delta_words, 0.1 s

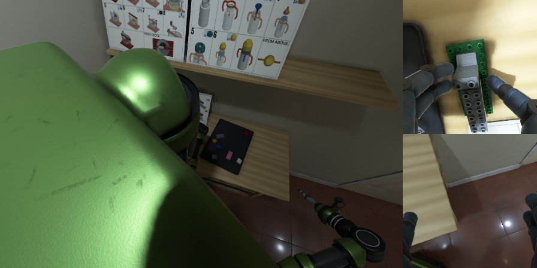R 586 751 59, 43 76 49, 83 -13 -54, 126, tips 0 -75 146, 12 74 147, -12 74 147. L -54 884 459, 4 100 -2, -82 5 57, 40, tips 0 29 145, 12 -27 147, -12 -29 147. Base. Head 58 59. Camera 1805, 0 86 51, 100 0 0

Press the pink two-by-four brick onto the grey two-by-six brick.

R right 0i500500500 L right 24 up 25 near 4 tipaway 1 cw 9 tipleft 1 open 29t500517500i500482500m500484500 B500500500
